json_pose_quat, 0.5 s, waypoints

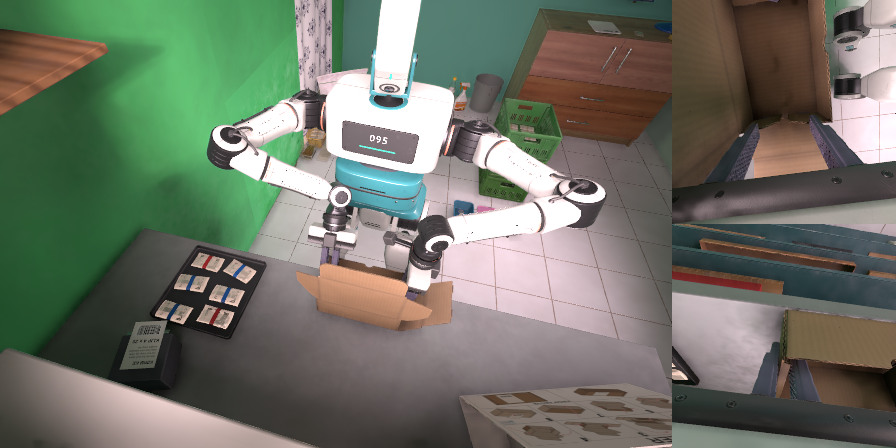R 421 -51 31, 54 6 -84, -6 100 3, 14. L 419 166 84, 1 -8 -100, -100 -7 0, 77. Base. Camera 906 124 878, -63 -20 -75, -32 95 2
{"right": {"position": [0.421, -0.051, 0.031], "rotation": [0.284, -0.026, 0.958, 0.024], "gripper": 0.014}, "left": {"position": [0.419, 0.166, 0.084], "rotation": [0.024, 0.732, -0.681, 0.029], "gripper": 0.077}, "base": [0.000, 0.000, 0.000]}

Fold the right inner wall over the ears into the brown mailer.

{"right": {"position": [0.422, -0.053, 0.031], "rotation": [0.231, -0.034, 0.972, 0.006], "gripper": 0.000}, "left": {"position": [0.416, 0.167, 0.074], "rotation": [0.026, 0.732, -0.681, 0.026], "gripper": 0.078}}
